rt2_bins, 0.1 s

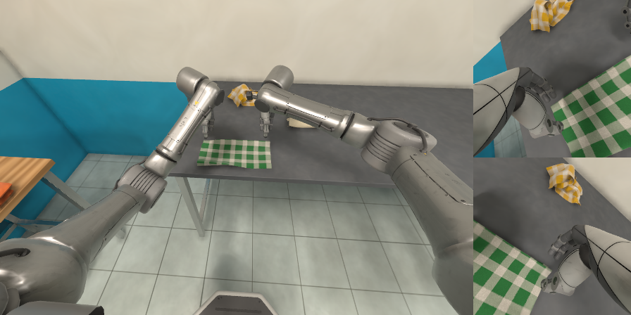R 738 -77 883, -30 0 -95, 95 -1 -30, 50, tips 13 18 134, 25 84 135, 7 84 135, -12 84 132. L 723 152 881, -30 0 -95, -95 0 30, 49, tips 13 -18 134, 25 -83 135, 6 -84 135, -11 -84 131. Base. Head 3 48. Camera 136 4 1386, 67 4 -75, 5 -100 0

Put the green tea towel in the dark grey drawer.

0 127 128 132 128 124 128 113 127 126 128 128 131 128 128 131 128 128 131 128 127 128 132 127 124 128 113 127 130 128 128 126 128 128 125 128 128 125 128 128 128 128 128 128
